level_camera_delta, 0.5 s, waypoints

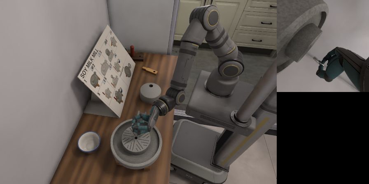R -33 580 342, -99 12 -8, 7 -9 -99, 1, tips 15 28 90, 16 47 91, 5 38 54. Base. Camera 761, -1 75 66, 100 1 0

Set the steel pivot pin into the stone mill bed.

R511515476504500506499t501503499i500497498m500500500 B500500500
